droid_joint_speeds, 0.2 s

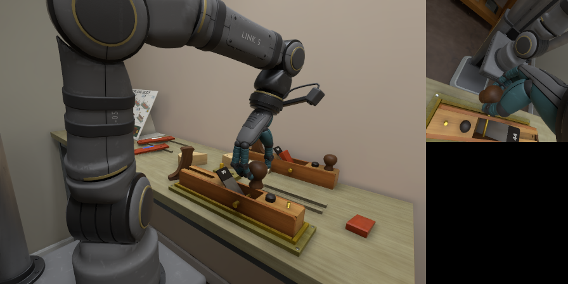R joints -39 -14 -54 109 -8 100 -172, 295 -121 166, 26 -10 -96, -89 35 -28, 35, tips 13 14 105, 17 62 105, 3 62 106. Torso joints 500. Base. Camera -79 -317 335, 74 62 -27, 65 -76 3

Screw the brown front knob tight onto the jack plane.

[0.00, 0.00, 0.00, 0.00, 0.00, 0.00, 0.00, 0.76, 0.000, 0.000, 0.000, 0.000, 0.000, 0.000, 0.000, 0.000, 0.000, 0.000, -0.010, -0.075, 0.00]
